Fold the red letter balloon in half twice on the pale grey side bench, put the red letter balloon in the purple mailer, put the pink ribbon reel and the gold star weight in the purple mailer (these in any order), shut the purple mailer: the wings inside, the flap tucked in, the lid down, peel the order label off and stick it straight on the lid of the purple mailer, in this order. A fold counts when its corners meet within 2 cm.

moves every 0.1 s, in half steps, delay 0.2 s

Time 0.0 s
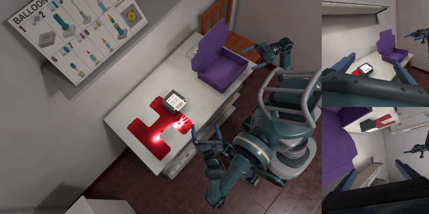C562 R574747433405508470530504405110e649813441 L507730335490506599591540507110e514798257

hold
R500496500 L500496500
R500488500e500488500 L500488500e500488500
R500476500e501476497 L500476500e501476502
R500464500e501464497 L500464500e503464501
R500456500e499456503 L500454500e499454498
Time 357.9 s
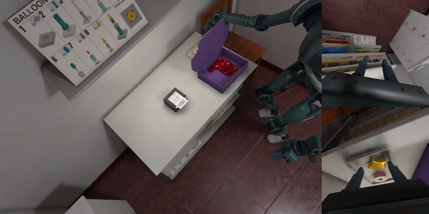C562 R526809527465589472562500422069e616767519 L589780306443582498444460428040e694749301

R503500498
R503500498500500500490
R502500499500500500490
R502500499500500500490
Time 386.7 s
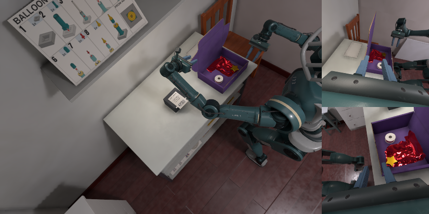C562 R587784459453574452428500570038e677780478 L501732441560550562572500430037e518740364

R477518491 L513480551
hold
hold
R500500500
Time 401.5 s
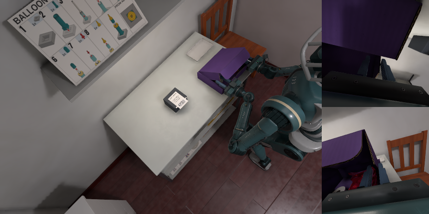C562 R578785471429500571571502571028e687808449 L537784430427500569431501427032e553803323

R539506461504500502500e536502483 L537506463505500504500
R524502474e523502487 L525502476
R509502492501500502500e508502494 L509500492
Re502500499
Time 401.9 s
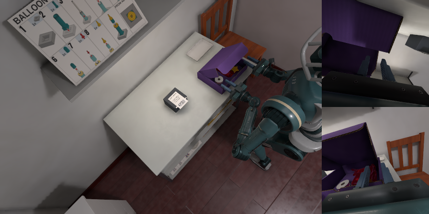C562 R586786464429497570570501571032e694809445 L544785423428496569431502428032e557802316

hold
R501500502 L499500498
R517498510 L490498485
R533494524 L477496470
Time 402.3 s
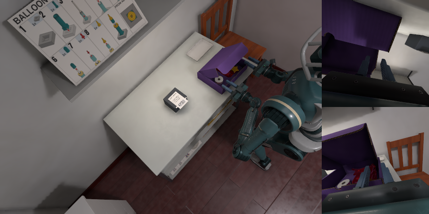C562 R586786464429496570570501571032e695809445 L544785423428496569431502428032e557802316

R542480544502496499500 L459496468497502499500e455450455
R541464561502490496500 L442498474494506499496
R525448572504482495500e555428581 L427502496492510498500
R506436573503476493500e543414589 L423504518489514498496
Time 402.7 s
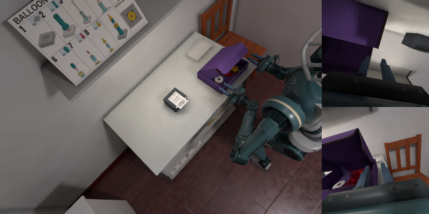C562 R594782473426497568568500574032e705802452 L536784417429498570430500429028e549792308

R495430571504474492500e536404585 L420502532487516499500
R495430564506474491500e535398573 L420494539484518498496
R492434542508472487500 L424484544482520498500
R485436513512468482504 L428474547480522499496
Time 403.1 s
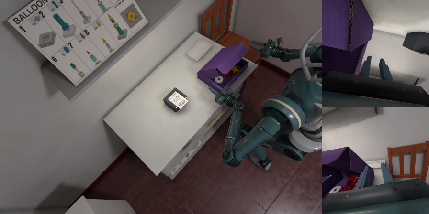C562 R594768488415499553553494585032e713783470 L519784422437505578422495438020e537778306

R476442475519466478500 L433464548479524497500
R470448445523464473505 L440456548479526497496
R469456429523464473500 L454456546479528497500
R471460428522466475500 L461458543479526497500
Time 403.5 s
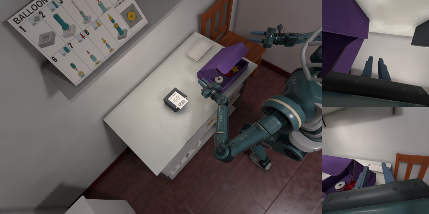C562 R589756484405508531529476593039e714764480 L504776432451518585413489452012e528764310

R472464427522470475500 L468460541477526498496
R473466429520472477500 L475466541477526498500
R474468433520472477500 L480470542479526497500
R472468434520470477505e451426521 L485474546476530497500
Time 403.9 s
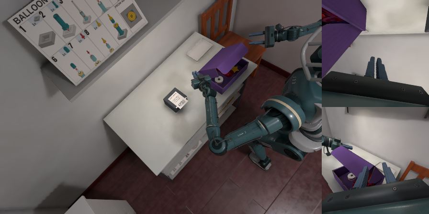C562 R583748469403521512502458591039e706750487 L497768441468533589405485471006e521754317

R467464423524466472500e435414518 L490480553469536497500e480492581
R459466419528468467504 L501494555466542496493e484502601
R451478427529474464500 L513514554466544496500
R438494441528484459500 L519534553466544496500
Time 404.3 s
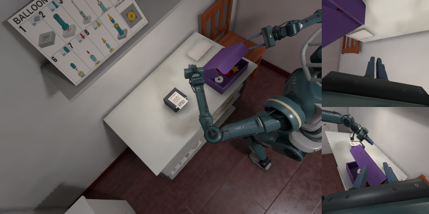C562 R576740453408539495473446579046e692733490 L494764451491552585401485499000e517751334

R426510458528496459500 L524554546469540497500
R417522470528504459500 L527568540471536496500
R408528475531508457500e355430436 L529580536472534497500
R417526481529508461500e370442426 L526576531476528500500
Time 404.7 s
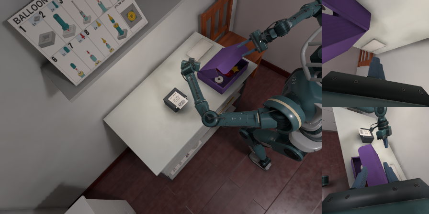C562 R561742443424565501451442565046e663717485 L499774461517570569405493531000e518752356

R434520484523508470500e398462431 L520562523480522499500
R457512490514506481500 L513540515487514499500
R482506498 L506520508
hold
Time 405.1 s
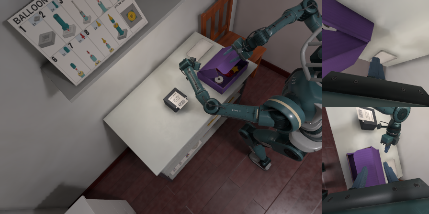C562 R547746440442579517440444558046e642709471 L504787467530578555412500548000e522753370

R501500502500500500500
hold
hold
R497510499 L501518497
